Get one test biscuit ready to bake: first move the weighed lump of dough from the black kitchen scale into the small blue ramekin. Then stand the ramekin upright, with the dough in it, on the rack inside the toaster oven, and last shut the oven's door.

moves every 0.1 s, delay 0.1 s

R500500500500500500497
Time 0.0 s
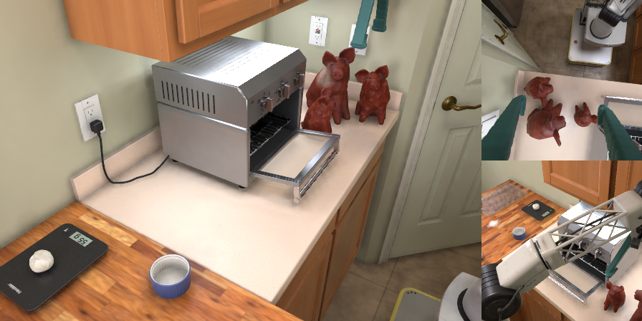C534 R602597573500600500446500416190e666537472

R496502493500499501500
R490504483501499502492
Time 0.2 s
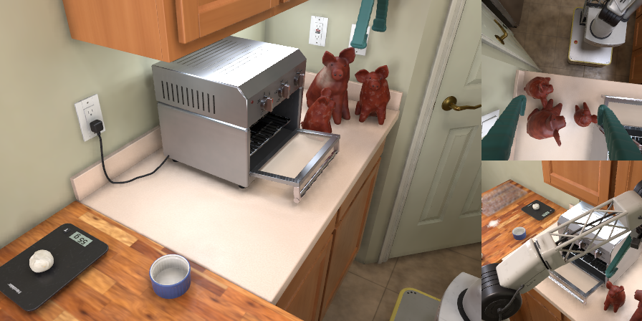C534 R602597573500600500447500415190e666537472

R483506470502498503500
R477508460503496504487
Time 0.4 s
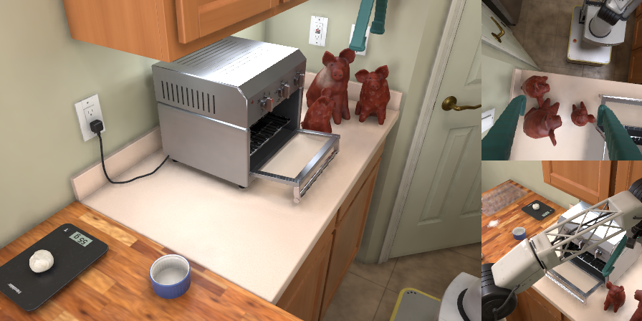C534 R599599569499600501447500415190e667537468

R473510455503496505500
R471510452503496506491
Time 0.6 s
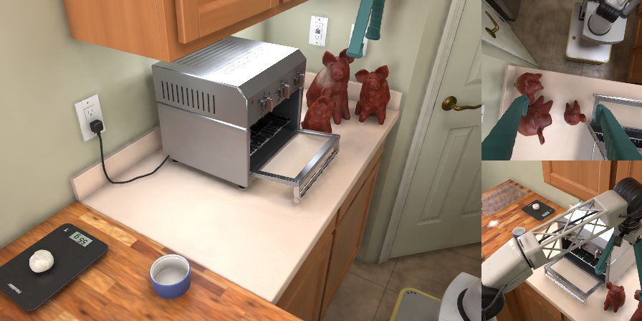C534 R593601557496600504451501413177e673534456

R471511452502496507500
R472510451502495507493
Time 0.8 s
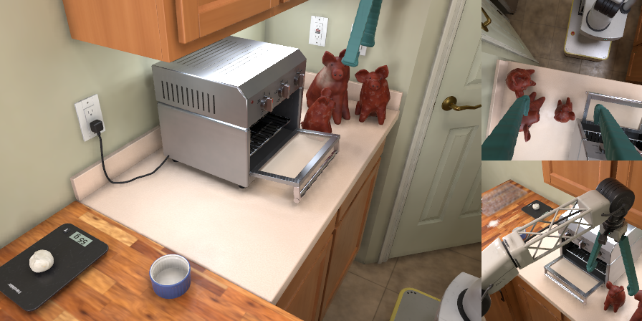C534 R586604547492600506453502412171e677533448

R472511452502495507500
R471511452501495508494
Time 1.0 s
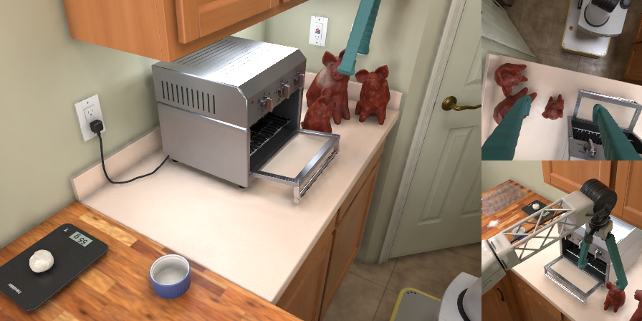C534 R580606536489599508456503410165e683532440

R471511452501496508500
R471510452501496508494
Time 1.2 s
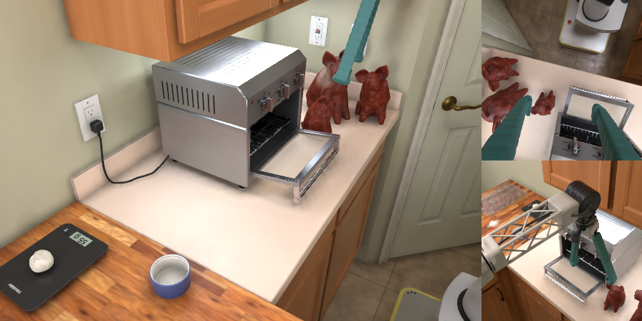C534 R574609526484598510459502409160e688531435

R471510451500495508500
R471511452500495507494
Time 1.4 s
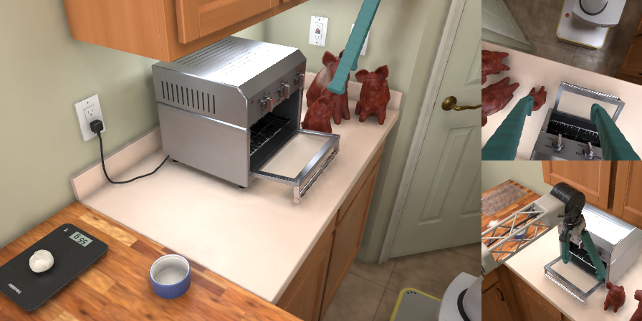C534 R570610518481598511461503408155e691531433

R471511452500495507500
R471511452500495508494
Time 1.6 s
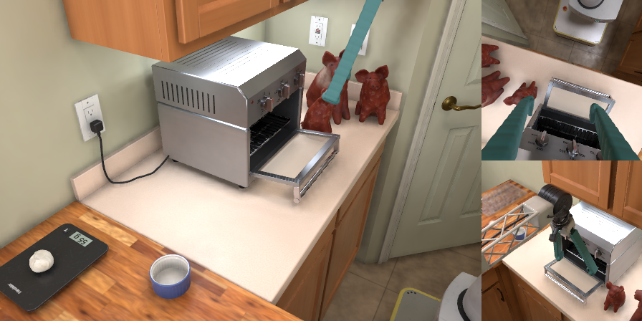C534 R564613508477597512464503407150e695531430

R472511452499495508500
R471511451499495508494
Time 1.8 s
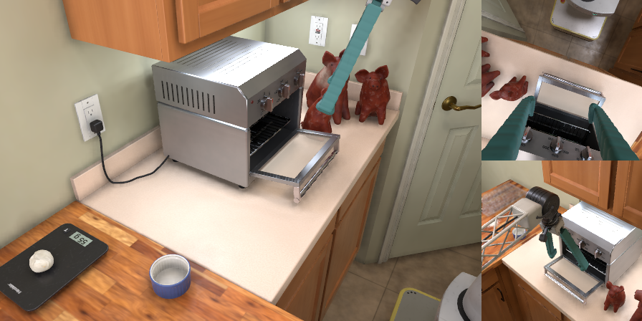C534 R558615498472595513466503406145e700532428

R471511452499495507500
R471511451499495507493
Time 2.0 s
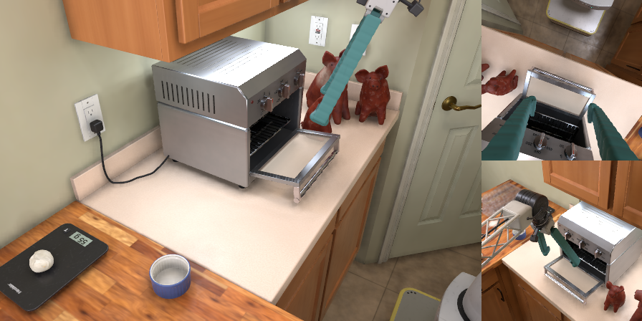C534 R550618485467594513470503405139e705532427

R471512452499494508500
R472511451499494508493
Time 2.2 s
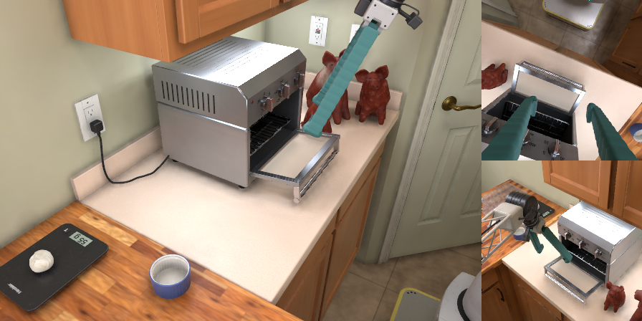C534 R544621474463592513473503404133e708532428

R470511452499495507500
R468512453498495507494
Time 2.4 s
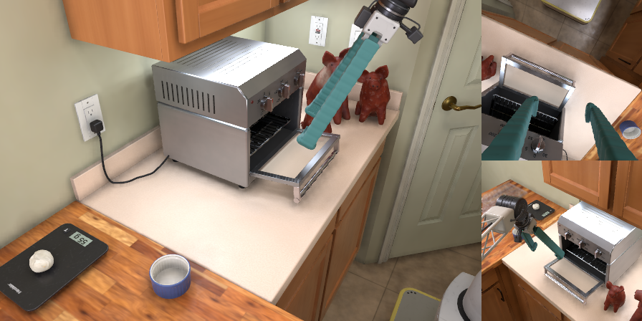C534 R540622467459590513475503403128e709532429

R467512454498494507500
R466511456498494507500
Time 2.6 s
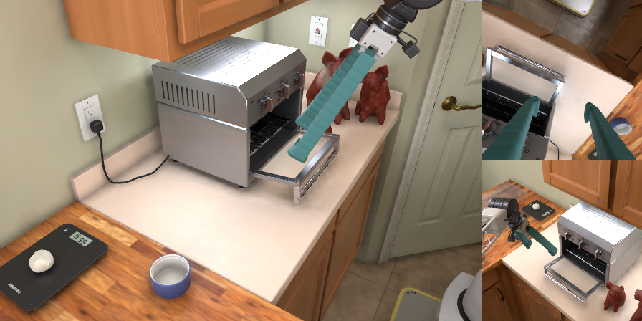C534 R533625457456589513478503403123e708532430

R474509467498495506500
R487504485
